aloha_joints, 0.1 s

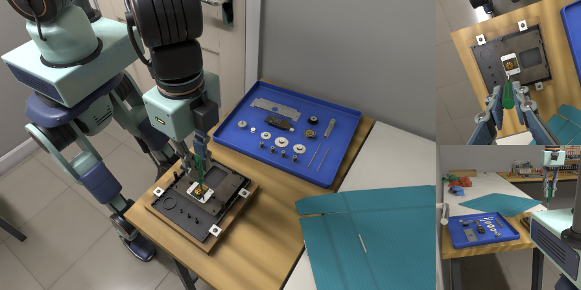R joints -24 34 -47 110 33 50 146, 474 -103 163, 0 0 -100, 11 99 0, 16. Torso joints 388. Base. Camera 701 -335 585, -39 52 -75, 84 54 -6
[-0.425, 0.602, -0.828, 1.923, 0.576, 0.869, 2.550, 0.12, 0.388, 0.000, 0.000, 0.000]

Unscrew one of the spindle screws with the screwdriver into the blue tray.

[-0.428, 0.611, -0.834, 1.925, 0.590, 0.867, 2.585, 0.00, 0.388, 0.000, 0.000, 0.000]
